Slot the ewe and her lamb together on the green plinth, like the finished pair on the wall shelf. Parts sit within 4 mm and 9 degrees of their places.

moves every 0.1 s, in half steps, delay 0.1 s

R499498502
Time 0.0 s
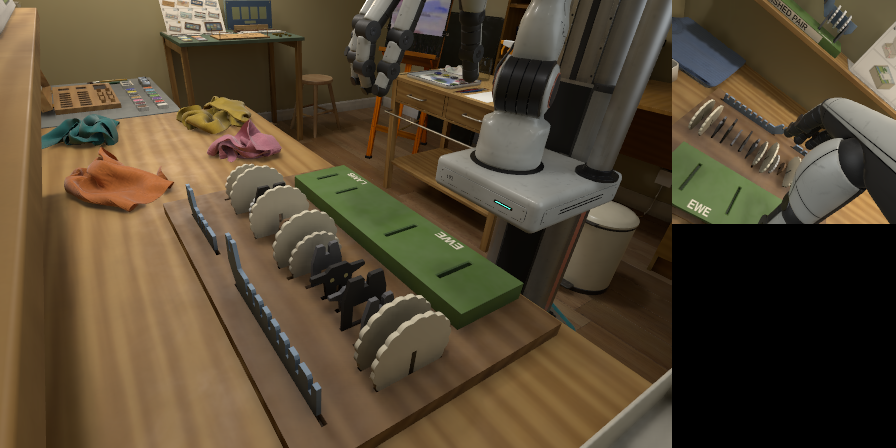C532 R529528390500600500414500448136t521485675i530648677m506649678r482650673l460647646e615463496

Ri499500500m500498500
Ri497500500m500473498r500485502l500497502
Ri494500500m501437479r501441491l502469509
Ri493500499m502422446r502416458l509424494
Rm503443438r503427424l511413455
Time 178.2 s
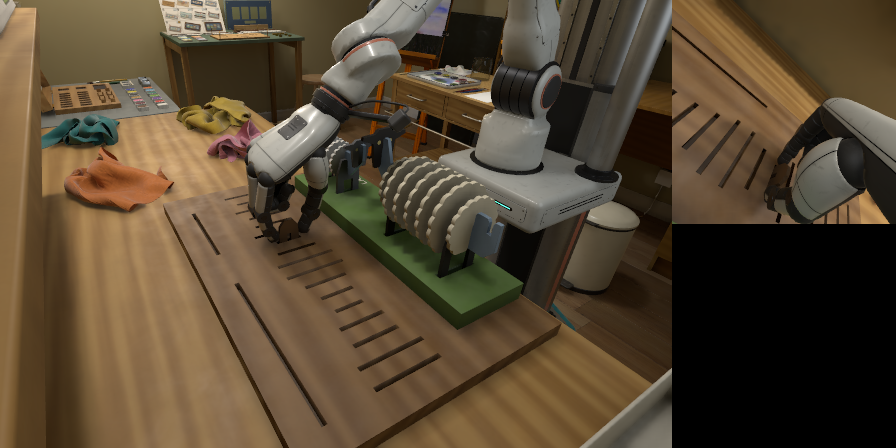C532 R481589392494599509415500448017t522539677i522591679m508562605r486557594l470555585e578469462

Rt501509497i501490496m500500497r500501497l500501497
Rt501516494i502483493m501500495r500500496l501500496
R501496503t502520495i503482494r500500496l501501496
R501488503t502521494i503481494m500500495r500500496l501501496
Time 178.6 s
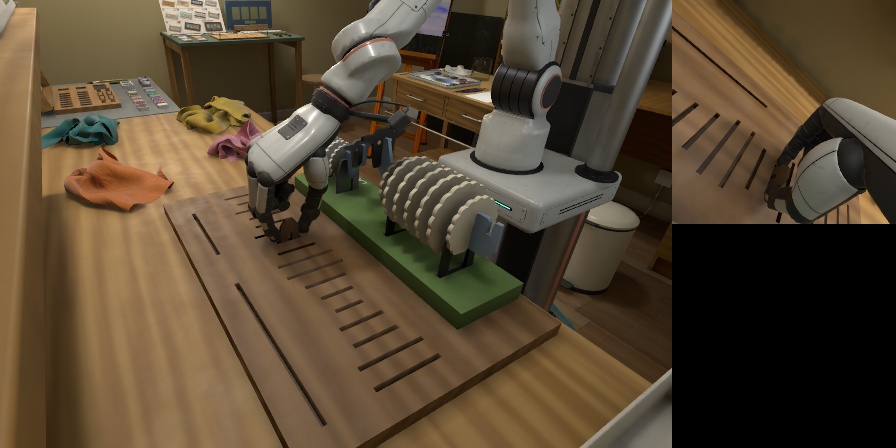C532 R481590392494599509415500448016t521538677i522589678m509562603r486557592l470556582e578469462

R502474501t502521495m500500496r500500496l501501496
R502454501m500500496r500500496
R505436498t502520495m500500496r500501496l500501497
R520424492m500500496r500501496l500501497
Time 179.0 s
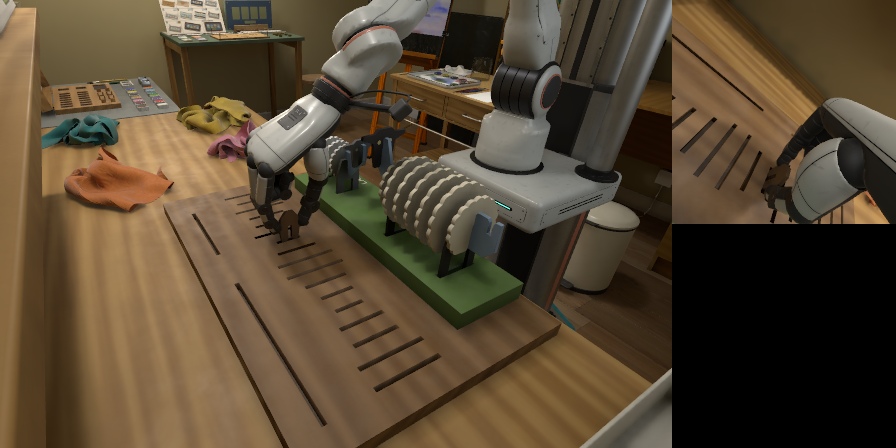C532 R481584392494599509415499448015t521539677i522588678m509563597r486557587l471557578e581468464

R537418481m500500496r499501496l500501497
R554422473m500500496r499501496l500501497
R563430469m500500496
R569438466
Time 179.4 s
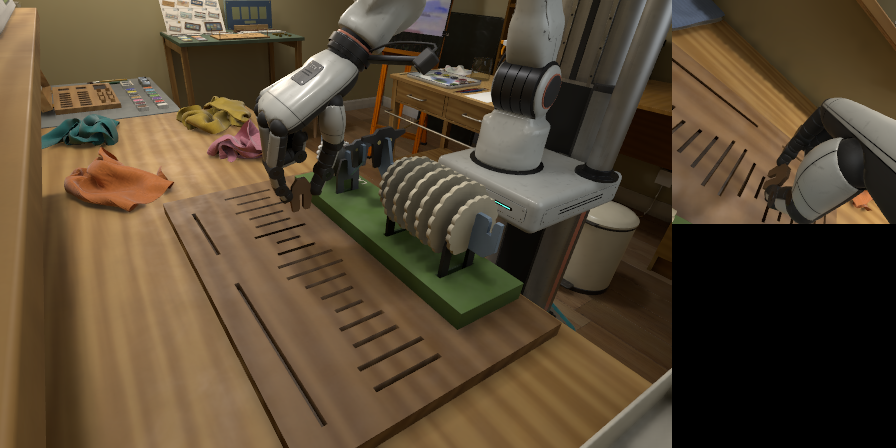C532 R488568389494599509415499448015t521539677i522588678m509563593r486558582l470558574e589465469

R570444464m500501498r500502499l500501499
R574448461
R575450462
R576452460r499502499
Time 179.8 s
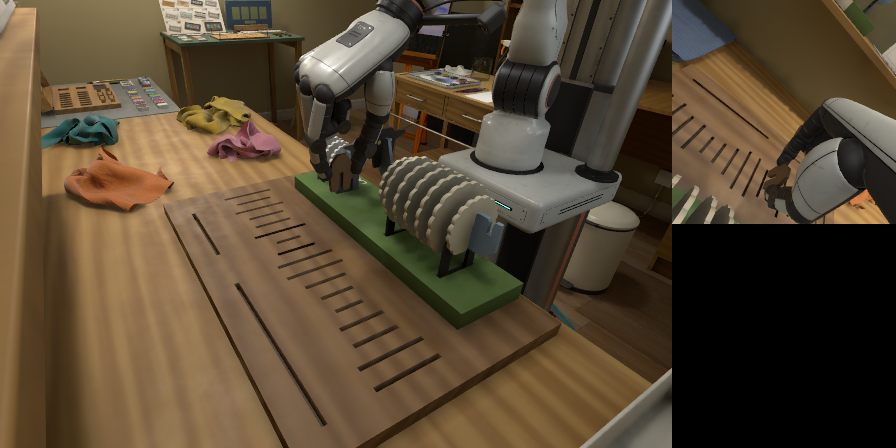C532 R503556381493599509415499448016t521539677i522588678m509564589r486559580l469560572e597463473

R579456459
R580464458
R583466457
R583472457
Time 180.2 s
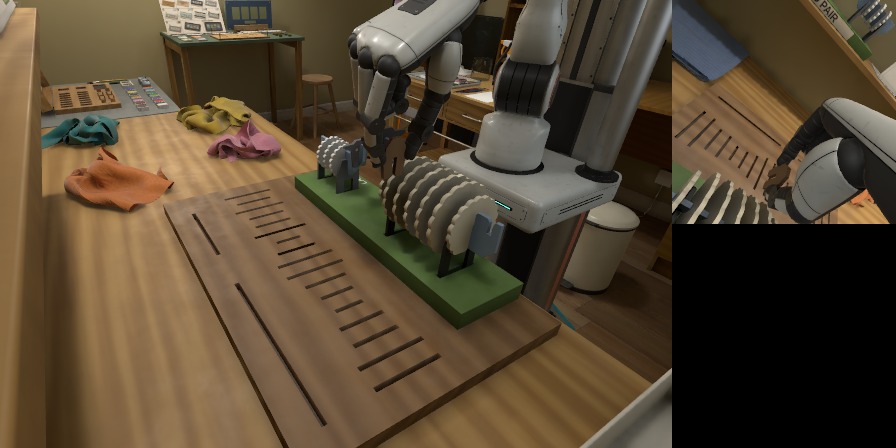C532 R520546371493599509415499448016t522539677i522588678m509564589r485561580l469560572e601462475

R584480458
R583496457
R583510457
R564530467
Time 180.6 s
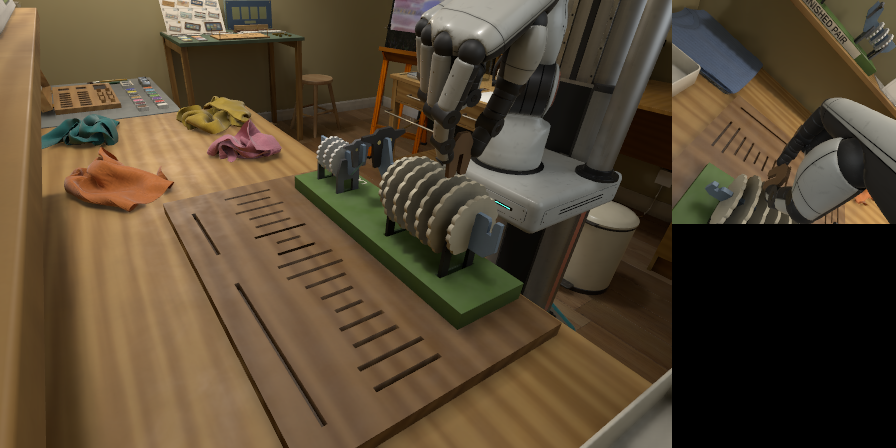C532 R538542362493599509415499448016t522539677i522588678m509564589r485561580l469560572e602462474

R539542480
R517540493
R504526500
R501512503
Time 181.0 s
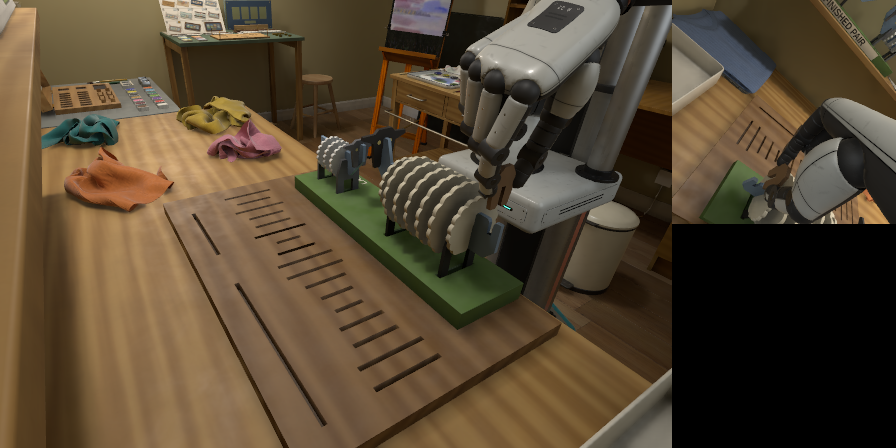C532 R547550356493599509415499448016t522539677i522588678m509564589r485561580l469560572e602463470

hold
hold
hold
R499504502500502500500
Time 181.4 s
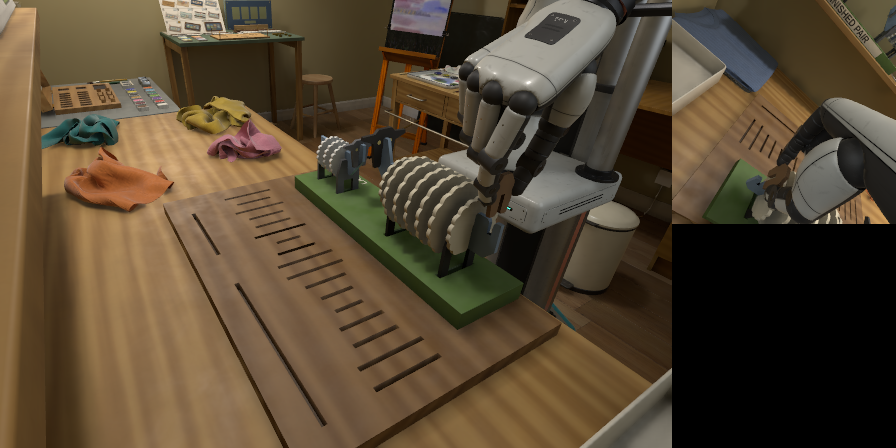C532 R548551356494599509415499448016t522539677i522588678m509564589r485561580l469560572e602463470

R499510502500504500500
R501518503
R501524503
R499530502
